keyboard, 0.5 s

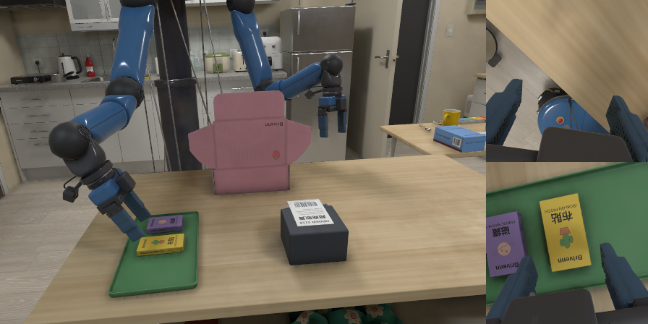R -242 378 645, 46 88 4, 9 0 -100, 71. L 302 328 1143, 5 99 -13, -76 -5 -64, 94. Base. Camera 1247, -1 35 94, 100 4 0

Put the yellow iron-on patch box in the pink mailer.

R> d34 f26 w4 q1 l1
